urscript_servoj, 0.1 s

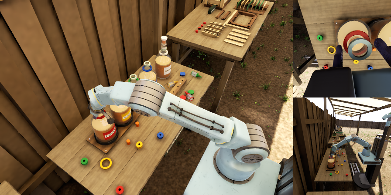R joints -29 57 -30 80 34 38 -37, 723 137 241, 34 5 -94, 15 -99 0, 72. Torso joints 591. Base. Camera 146 491 1050, 39 -55 -74, -83 -56 -3
servoj([-0.5006, 0.9916, -0.5198, 1.3956, 0.5848, 0.6682, -0.6446])
rq_move(0)
set_torso([0.591])
set_base([0.000, 0.000, 0.0000])

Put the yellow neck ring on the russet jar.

servoj([-0.5311, 0.9396, -0.5116, 1.4857, 0.5994, 0.6220, -0.6466])
